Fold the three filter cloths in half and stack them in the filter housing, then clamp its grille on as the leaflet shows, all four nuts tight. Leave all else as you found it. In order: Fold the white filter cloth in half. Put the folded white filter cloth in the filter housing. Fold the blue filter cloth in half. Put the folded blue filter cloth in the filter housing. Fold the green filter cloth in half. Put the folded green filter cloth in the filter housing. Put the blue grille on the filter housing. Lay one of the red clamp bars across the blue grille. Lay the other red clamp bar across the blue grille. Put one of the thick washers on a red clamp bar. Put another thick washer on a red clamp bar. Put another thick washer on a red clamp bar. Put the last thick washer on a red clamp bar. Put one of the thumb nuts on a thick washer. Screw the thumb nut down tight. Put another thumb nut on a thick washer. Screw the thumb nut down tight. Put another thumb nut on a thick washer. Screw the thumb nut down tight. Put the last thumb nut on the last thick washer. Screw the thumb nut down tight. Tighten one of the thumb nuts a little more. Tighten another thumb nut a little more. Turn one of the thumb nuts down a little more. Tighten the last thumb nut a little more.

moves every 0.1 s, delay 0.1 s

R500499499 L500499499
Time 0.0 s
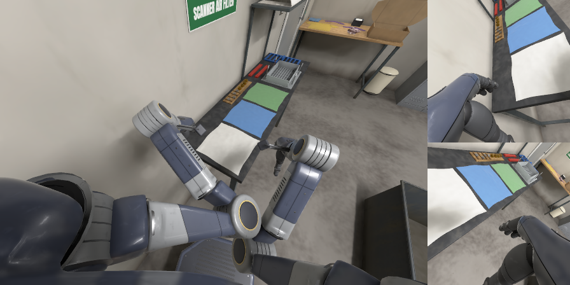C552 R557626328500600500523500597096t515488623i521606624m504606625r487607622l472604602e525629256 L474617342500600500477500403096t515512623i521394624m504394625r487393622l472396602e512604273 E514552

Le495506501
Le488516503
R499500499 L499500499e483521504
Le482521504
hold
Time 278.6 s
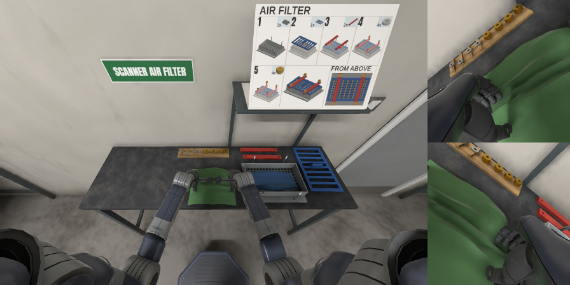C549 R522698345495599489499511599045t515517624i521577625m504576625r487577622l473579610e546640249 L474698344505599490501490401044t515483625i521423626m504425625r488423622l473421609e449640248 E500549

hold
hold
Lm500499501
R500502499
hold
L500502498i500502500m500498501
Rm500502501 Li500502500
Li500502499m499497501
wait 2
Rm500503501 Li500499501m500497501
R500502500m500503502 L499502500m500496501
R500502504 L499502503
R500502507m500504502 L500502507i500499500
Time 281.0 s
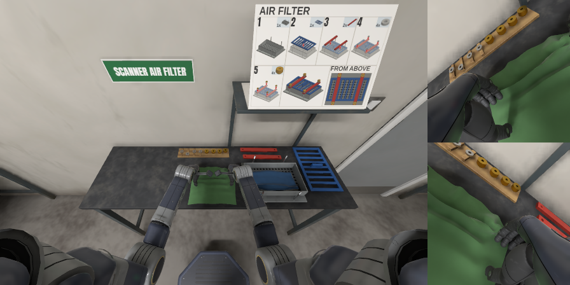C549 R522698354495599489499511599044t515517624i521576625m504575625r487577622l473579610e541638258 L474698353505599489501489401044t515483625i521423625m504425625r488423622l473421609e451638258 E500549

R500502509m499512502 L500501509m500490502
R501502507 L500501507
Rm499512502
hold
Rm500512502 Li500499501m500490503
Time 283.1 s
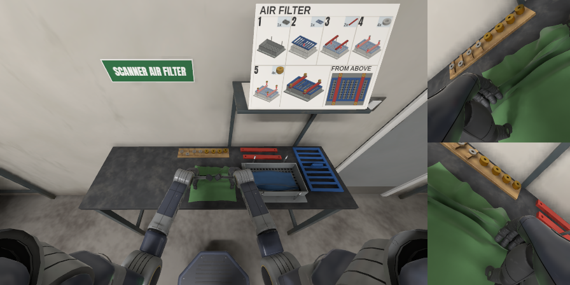C549 R522698348495599490499510599044t515517624i521577625m504574625r487577622l473579610e545639251 L474698347505599489501489401044t515483625i521422626m504426625r488423622l473421609e449639251 E500549

Rm500498499 Li500501499m500499500
Rm500499499 Lm500497500
Rm500501500 L500500499
Lm500497501
Ri500499500m500502500
R501501499502500499500m500502500 L500501499502500500500m499497501
R501502499503500499500m500503501 L500502499504500500500
R500503498503500499500i499498500m500503501 L500502499504500500500m499496501
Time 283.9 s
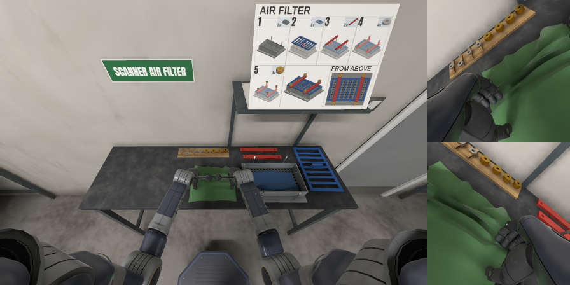C549 R522698348495599490499509600044t515517624i521577625m504574624r487577622l473579610e545639251 L474698347505599490501490401044t515483625i521423625m504425625r488423622l473421609e449639250 E500549

R501503498503500499500 L500503499503500500500
R501502498503500499500m500504501 L500503499504500501500
R501503499503500499500m500504501 L499502499503500501500m500495501
Rm500505501 L499502499502500500500m500494502
Ri500499501m500505502 Lm500494502
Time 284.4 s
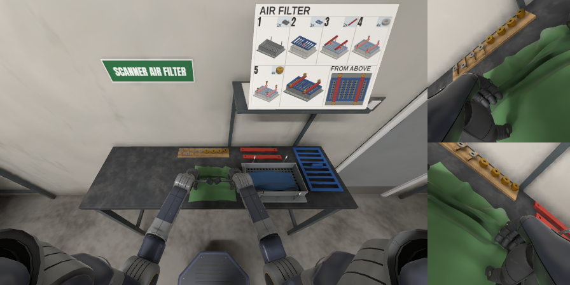C549 R522698348496600497499503600044t515517624i521577625m504574624r487577622l473579610e547640249 L474698347504600497501497400044t515483625i521424625m504425625r488423622l473421609e448640248 E500549

Rm500506502 L500502500m500493502
hold
hold
Rt500505500i500492499m500497501r500495500l500497500 Lt500494500i500504501m500501502r500505500l500506500
Rm500496500 Lm500503501
R501502499t500505500m500495500r500495500l500497500 Li500505500m500504500r500505500l500506500
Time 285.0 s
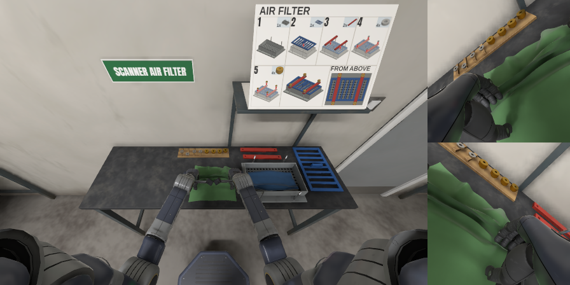C549 R522698348497600498499502600039t515519624i521573626m504574625r487574622l473577610e547640249 L474698347504600498501498400040t515481625i521425626m504427625r488425622l472424609e448640248 E500549

Rt500504500i500494500m500495500r500494500l500497500 Lt500495499i500506499m500505500r500505500l500505500
Rt500504500l500497500 Lt500495500i500506500r500505500l500505500
Rt500504500i500495500m500495500r500494500l500496500 Lm500504501r500505500l500505500
Rt500504500i500494500m500501500r500494500l500496500 Lt500496500i500505500m500505500r500505500l500505500
Rt500504500i500494500r500494500l500496500 L500503496t500495500i500506500m499500500r500505500l500505500
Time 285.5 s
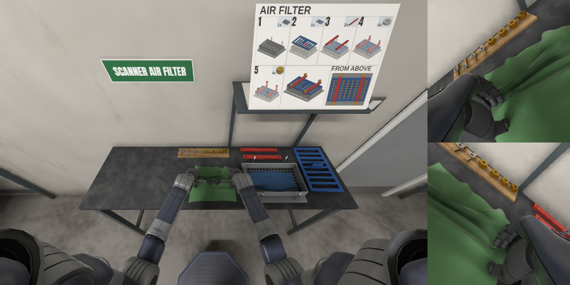C549 R522698348497600498499502600029t515525624i521566626m504571625r487567622l473573610e547640248 L474698347504600499501499400028t515474625i521432626m504430625r488433622l472432609e448640247 E500549

Rt500504500i500493499r500494500l500495500 Lt500495500i500506500r500505500l500505500
R500503498t500504500i500496499r500494500l500495500 Lt500495500i500506500r500505500l500505500
Rt500504500i500497499r500494500l500494500 Lt500495500i500506500r500505500l500505500
Rt500504500r500494500l500494500 Lt500495500i500506500r500505500l500505500
Rt500504500r500494500l500494500 L499504497t500495500i500506500m501500500r500505500l500505500
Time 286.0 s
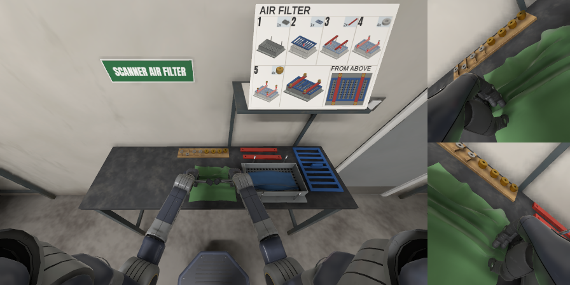C549 R522698348496600498499502600022t515531624i521564626m504571625r487557622l472565610e547640248 L474698347504600499501499400017t515467625i521441626m503429625r488440622l472440609e448640247 E500549

Rt500504500r500494500l500494500 Lt500494499i500508499r500505500l501505500
Rt499504500r500494499l500494500 Lt500493499i500505499r500505500l501505500
Rt499505500l500494500 Lt500496499r500503500l500504500
Rt500505500r500497500l500494499 L500504497t500493498i499508497m500502500r500498500l500496500
Rt500505499l500494499 Lt501489496i499511496m500503499
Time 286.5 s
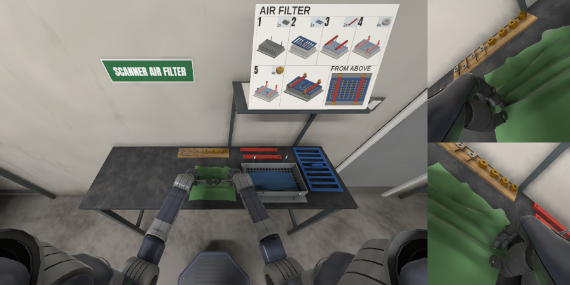C549 R522698348496600498499502600017t515536625i521564626m504572625r487548621l472555610e547640248 L474698348505600499501499400010t515461624i522444627m504430625r488448622l472448609e448640247 E500549

Rt500506499 Lt501486494i499513495m500504499
R500502498t500506499
Rt500505500
Rt500505500 Lt502489496
hold
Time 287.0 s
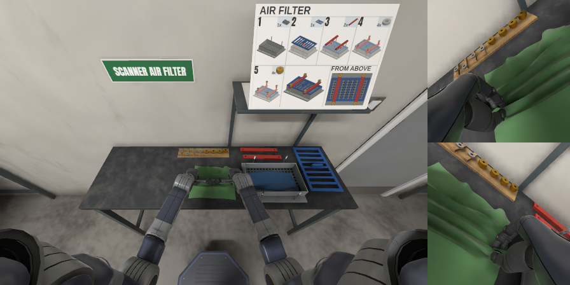C549 R522698348497600498499502600011t515542624i521564626m504572625r487547622l472549609e547640248 L474698347505600499501499400003t515457623i522446626m504434624r488445622l472442609e448640247 E500549

Rr500505500l500502501
Rt500506497i500493498m500498500r500514500l501514500
R500503498t501511495i499490497m500497499 Li498512496
Rt501513494i499489497m500496499
Rl500503500 Lm500501500l500501500
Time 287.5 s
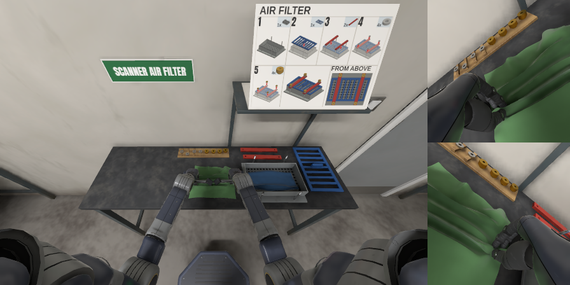C549 R522698348497600498499502600003t515548623i521563626m504571625r487558622l473560609e547640248 L474698347505600499501498400003t515457623i522446626m504434624r488445622l472442609e448640247 E500549

Lt502488496
Lr500501500
hold
Li499513495m500501500l500501500
Lt502488495
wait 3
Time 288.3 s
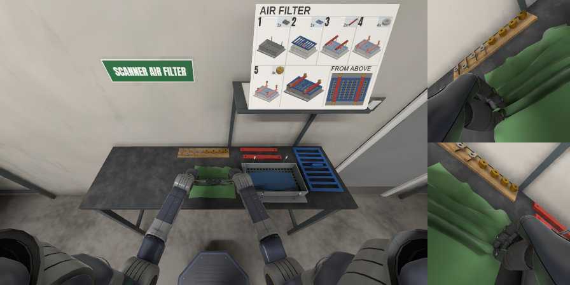C549 R522698348496600498499502600001t514549622i521563626m504569624r487560622l472563609e547640248 L474698347505600498501498400002t514457623i522446626m504435624r488446622l472444609e448640247 E500549

hold
L501503497
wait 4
R501499498 L501499497
R501495498 L501496497
R500492499 L501492499
R500490500501500500500 L500490500
R500490500 L500490499
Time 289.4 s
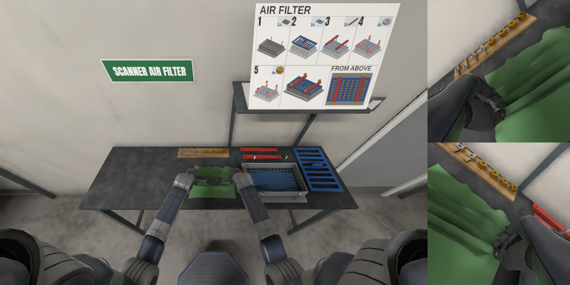C549 R522696347497600497499503600001t514549622i521563626m504569624r487561622l472563609e547640248 L474696347504600498501498400001t514457623i522446626m504435624r488446622l472444609e448640246 E500549

R500491499 L500491499
R500491499 L500491499
R500491500 L500491500501500501500
R500491500 L500491500
R500491500501500500500 L500491499
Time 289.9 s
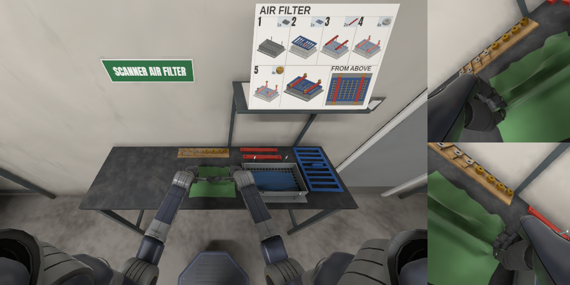C549 R522691348497600498499502600001t514549622i521563626m504569624r487561622l472563609e547640248 L474691347504600499501498400001t514457623i522446626m504435624r488446622l472444609e448640246 E500549

R500491499 L500491499
R500492499 L500492500
R500491499 L500491500
R500491500 L500491500
R500491500 L500491499
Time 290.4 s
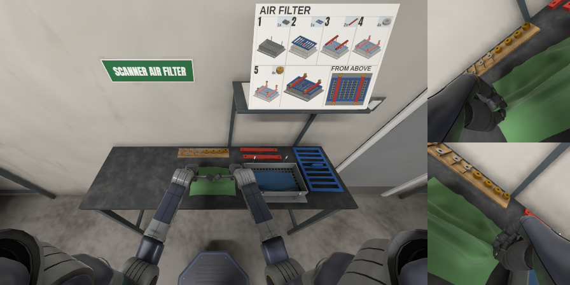C549 R522687348497600498499502600001t514549622i521563626m504569624r487561622l472563609e547640247 L474687347504600499501498400001t514457623i522446626m504435624r488446622l472444609e448640247 E500549

R500491500501501500500 L500491499
R500491499 L500491499
R500492499 L500492499
R500495499 L500495499
R500498499
